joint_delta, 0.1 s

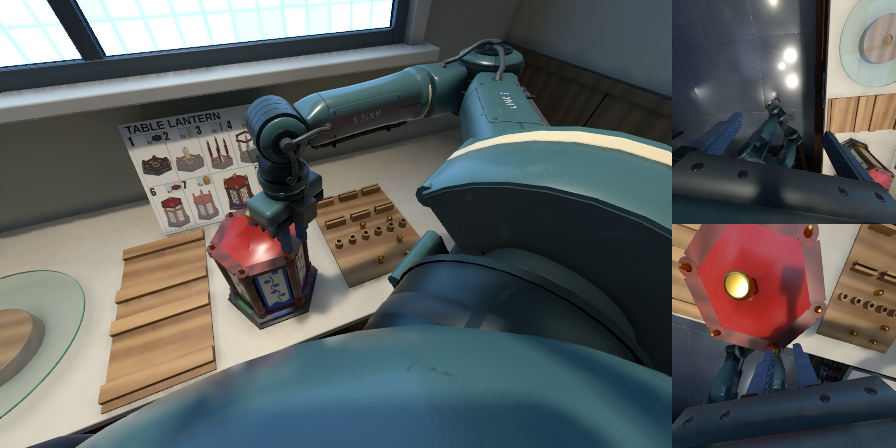R joints 91 67 -94 133 -92 87 64, 330 -235 1005, 1 1 -100, 5 -100 -1, 25. L joints 145 77 -111 122 -61 112 -87, 298 333 1200, -1 0 -100, 70 -71 0, 110. Torso joints 446. Base. Head -49 48. Camera 80 -59 1372, 44 -51 -74, -76 -66 0

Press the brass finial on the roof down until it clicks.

R489496491496487495501500 L499496500497501499500500 T499 B500500500 E500500
